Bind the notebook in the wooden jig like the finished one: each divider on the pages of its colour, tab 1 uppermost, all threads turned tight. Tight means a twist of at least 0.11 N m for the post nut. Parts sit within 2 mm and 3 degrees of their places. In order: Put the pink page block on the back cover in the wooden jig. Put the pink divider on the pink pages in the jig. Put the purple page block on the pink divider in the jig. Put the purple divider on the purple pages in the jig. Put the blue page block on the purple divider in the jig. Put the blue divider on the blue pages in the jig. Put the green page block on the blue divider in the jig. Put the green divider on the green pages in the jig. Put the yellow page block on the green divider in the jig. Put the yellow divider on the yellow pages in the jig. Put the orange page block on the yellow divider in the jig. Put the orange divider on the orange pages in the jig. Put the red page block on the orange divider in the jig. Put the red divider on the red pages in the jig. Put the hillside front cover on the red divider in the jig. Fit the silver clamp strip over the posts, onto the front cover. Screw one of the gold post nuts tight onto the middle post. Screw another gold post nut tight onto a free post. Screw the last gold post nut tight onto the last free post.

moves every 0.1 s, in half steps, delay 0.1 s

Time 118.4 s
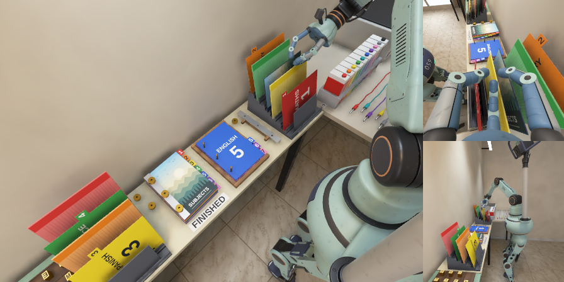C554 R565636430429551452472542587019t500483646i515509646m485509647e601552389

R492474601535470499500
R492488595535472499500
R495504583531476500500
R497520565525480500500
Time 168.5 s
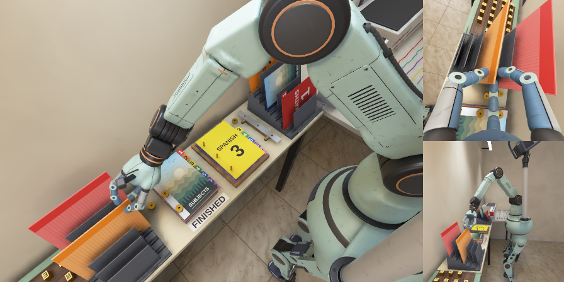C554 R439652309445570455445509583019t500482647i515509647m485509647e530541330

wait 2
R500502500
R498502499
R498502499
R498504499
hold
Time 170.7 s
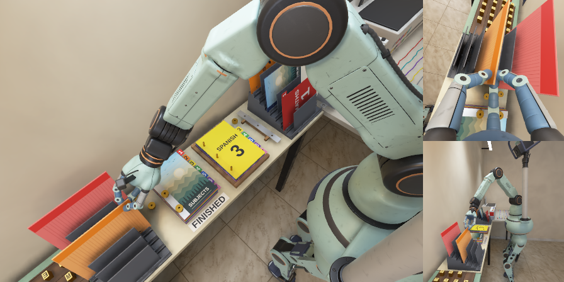C554 R439653309445570455445510583000t500490646i505503646m495503646e529542330

R498480508
R502464517499500502500
R509452527497502503500
R526448542492504508500
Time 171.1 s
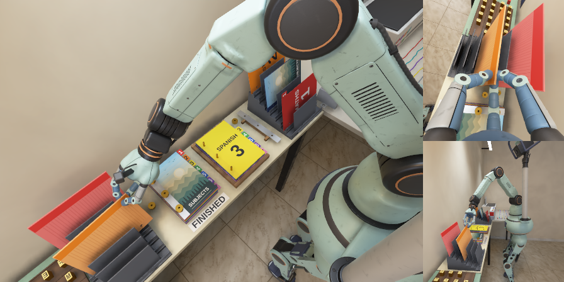C554 R439648311445570455445509583000t500490646i505504646m496504646e532540330

R545454557484506512500
R566472571479508515500t500530478
R582490580473512516500
R593508580469516515500
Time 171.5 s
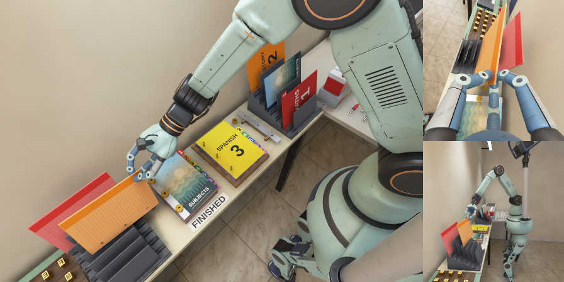C554 R450638325436558450448515584000t500491645i505504646m496504646e541534337

R598518575465520514500
R597524565463524509500
R597526556459528506500
R594528545460528504500
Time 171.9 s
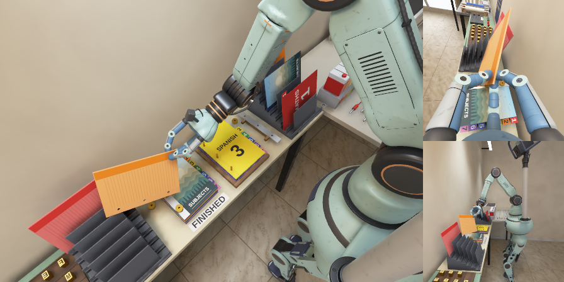C554 R471641341423539449461534585000t500490646i505503646m496503646e546536351

R591530538460530502500
R588530536459532499500
R584528535459530499500
R582530534460530502500
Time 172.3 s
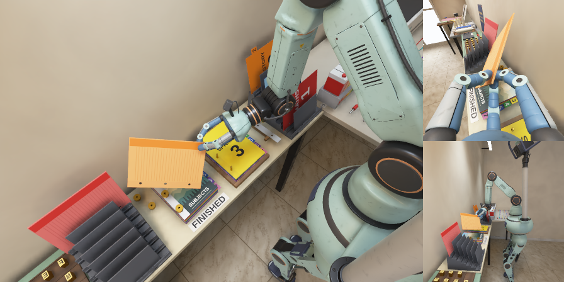C554 R490647350412524460480559578000t500490646i505503646m496503646e550544366

R580532533460530502500
R578534533460530502500
R580536533460530502500
R578538535460530502500
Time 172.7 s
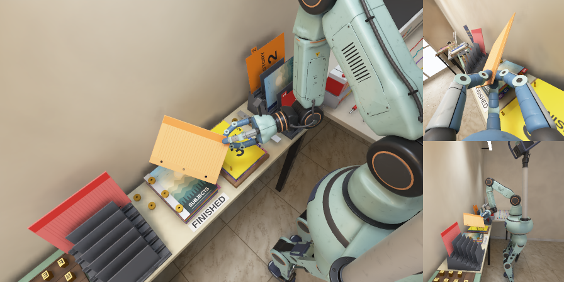C554 R507653358404513476496580560000t500490646i505503646m496503646e558557384

R578542533460532504500
R577546531460532502500
R574548526463532501500
R563548519467528500500
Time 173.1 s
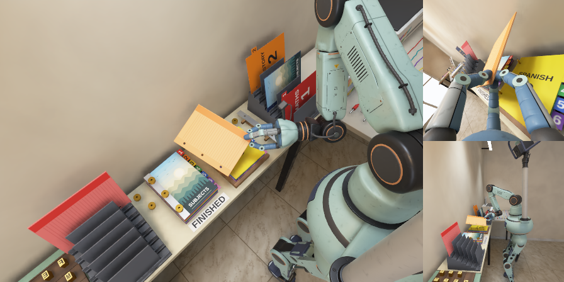C554 R524662366400508497506594533000t500490646i505503645m496503646e575575400

R552544514474524497500
R537534508482518497500
R522524502488512499500
R510514501
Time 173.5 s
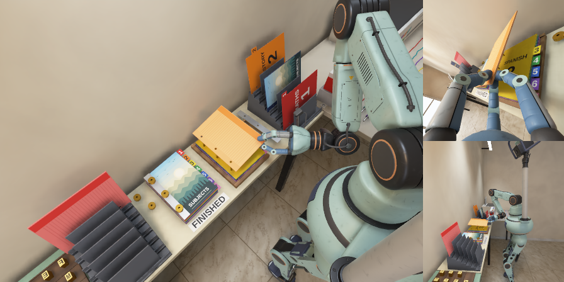C554 R534670369401509511511598516000t500490646i505503645m496503646e591589406

hold
hold
hold
R498506499
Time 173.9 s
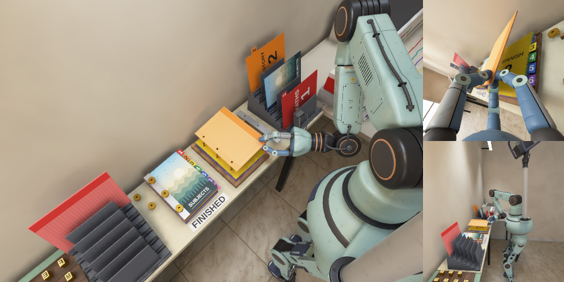C554 R535672369401510513512598513000t500490646i505503645m496503646e593591406

R498514499501498498500
R498516499
R498514499502498499500
R498508499
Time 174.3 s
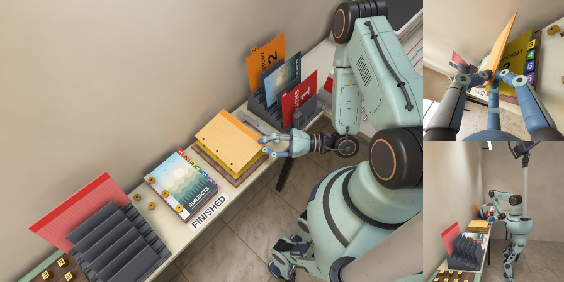C554 R535675369401511512513598513000t500490646i505503645m496503646e592593406

hold
hold
R500504500
R500508500
R498510499
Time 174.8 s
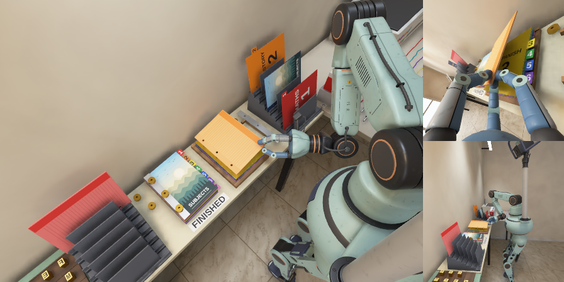C554 R535676369401512512513598514000t500490646i505503645m496503646e592594406

R498512499
R500516500
R500518500
R500516500
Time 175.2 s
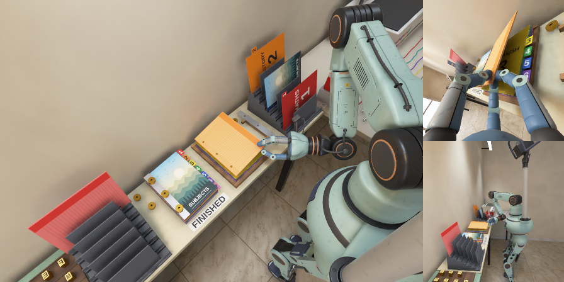C554 R534679369401512512513598514000t500490646i505503645m496503646e591597407

R500514500
hold
hold
hold
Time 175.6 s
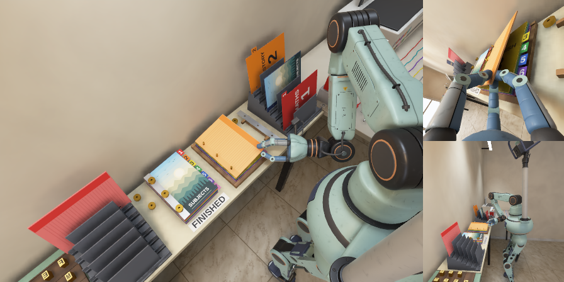C554 R534682369401511512513598514000t500490646i505503645m496503646e591601407

R500500500t500517491i480488485m521488484
Rt500501500i499500500m501500500
Rt500498500i502501500m498501500
Rt500497499i503502500m497502500
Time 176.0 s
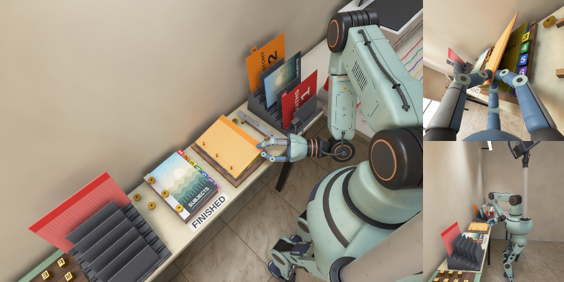C554 R534682369401512512513598514000t500489646i506503646m495503646e591600407

Rt500490499i509505499m489506499
Rt500483499i514507500m485508500
Rt500489500i513507500
Rt500496501i510505501
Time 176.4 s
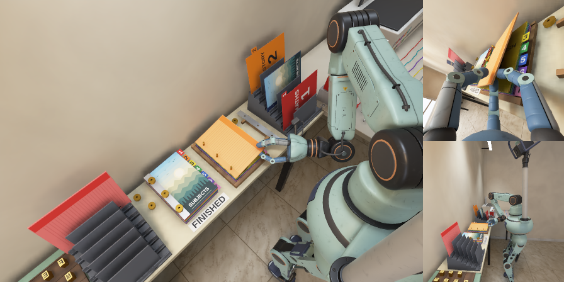C554 R534682369401511512513598514015t500481646i512507646m489508646e591601407

Rt500501501i507503501
hold
R500500500498498499500i500499500
R501500498i498499500
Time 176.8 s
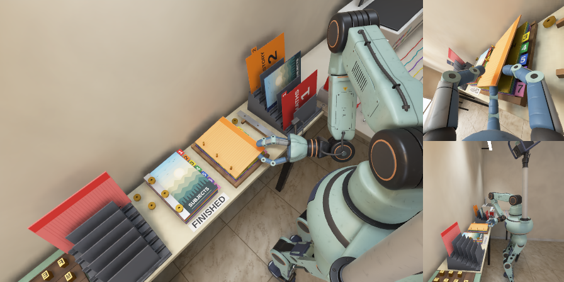C554 R534682369401511512513598514037t500474647i524514647m478513647e591601407

R503498497500496500500m499499500
R503498495500492500500i498499500
R503498495498492499500
R503500495499492498500
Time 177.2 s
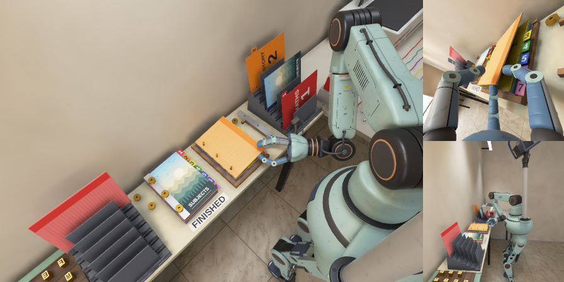C554 R535682368401512508513598514036t500474647i523514647m478513647e593599407

R503498495499492498500i498499500
R504498493499492498500
R504498493498492499500i498499499
R502498494500492500500
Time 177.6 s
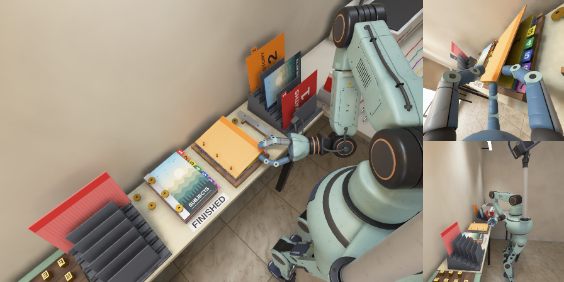C554 R536681367401513503513598514036t500474647i522513647m477512647e594597407

R502498494500492500500i499498499
R503498495498492499500
R503500497499494498500i500499500
R500500500501496498500i500499500
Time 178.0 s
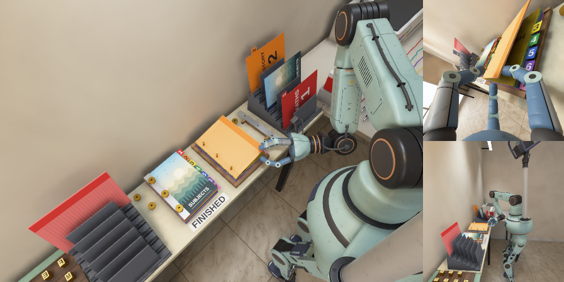C554 R536681365401513497513598514035t500474647i521513646m477512647e595595407

R498498501500498500500
R497500505i501500500
R502500509
R513500514
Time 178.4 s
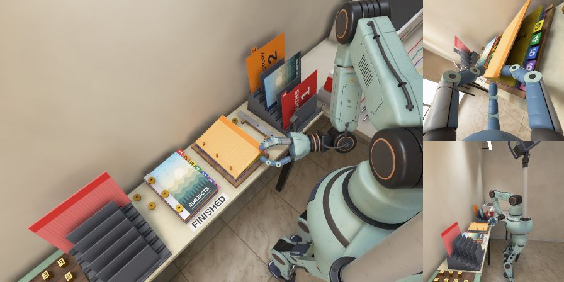C554 R536681365401514494513598514035t500474647i521512646m477512647e594594406

R521500514
R520500511
R512500509
hold
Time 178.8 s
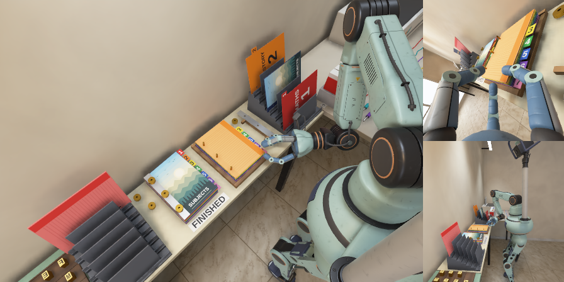C554 R540681368401514495513598514036t500474647i522513646m477512647e599592406

hold
hold
R502490501t500506500i496498500m505498500
R501478502502498499500
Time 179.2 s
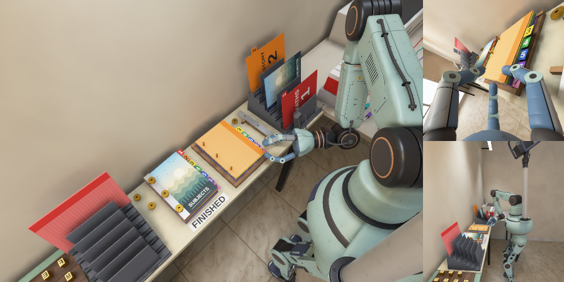C554 R540681369401514494513598514035t500474647i522512646m478512647e600592406

R506460508509496498500t500506500i496498500m505498500
R512442516513494497500t500504500i496498500m504498500
R521426530522490495500t500504498i495498498m505497497
R526414542530486496500t500512495i486492493m515491492
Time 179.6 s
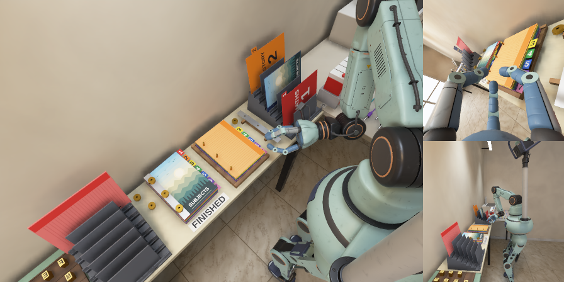C554 R542671371402516492514597522022t500482647i517510646m483510647e602580403

R530414551539484494500t500500501i499499500m501500500
R532420560541482492500t500496502m496502503
R531430570543480495500
R529434580543478495500
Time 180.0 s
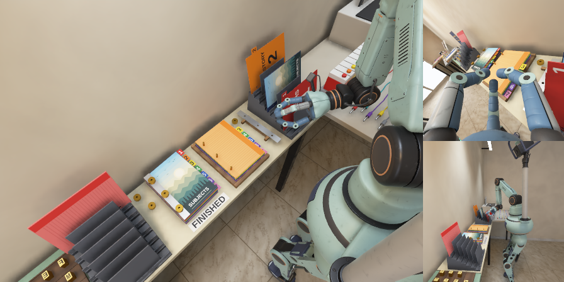C554 R549653383404525486515585551016t500483646i514508645m487508646e603553389

R525442585543480495500i501501501
R524448591543480495500
R523456595541478494500
R521460601541478494500
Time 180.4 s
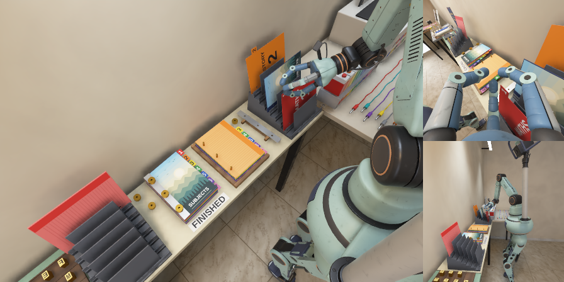C554 R555641402408535480507563577020t500482647i515509647m485509647e602541379

R520464605543476495500
R520470606543476495500
R520472606541478494500
R521474609541478492500
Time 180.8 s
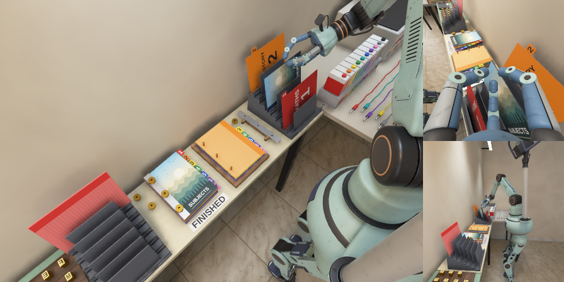C554 R559634425414546476493536593020t500482647i515509647m485509647e601542380

R521478609543476493500
R521484609541476494500
R521490609541476494500
R520500606541478494500
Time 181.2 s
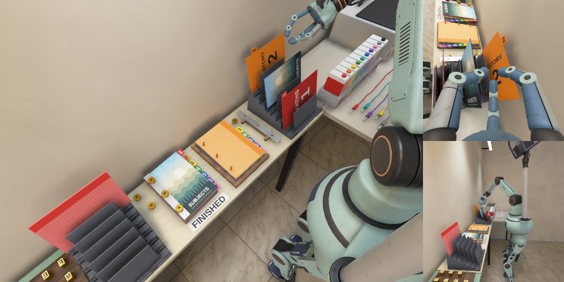C554 R564629449422558476476507597020t500482647i515509647m485509647e601550387

R515510591536482495500
R512518573528484497500
R507522552519488497500
R504520532513494499500
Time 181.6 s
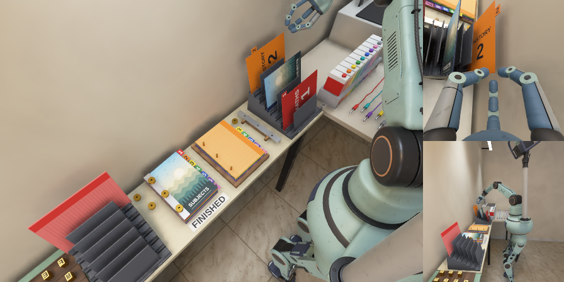C554 R567631466427565480463487592020t500482647i515509647m485509647e603564397

R502510515506498500500
hold
R500502500
hold
hold
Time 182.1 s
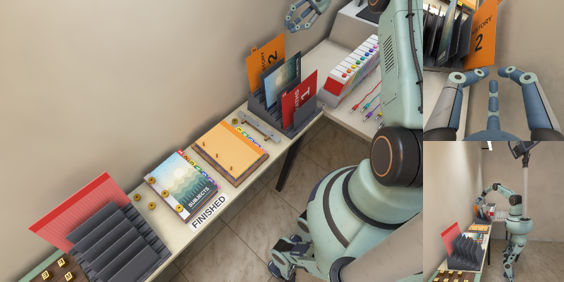C554 R568634471428567481460482590020t500482647i515509647m485509647e603569399

hold
R492508498
R485518496
R478522490
R473522485
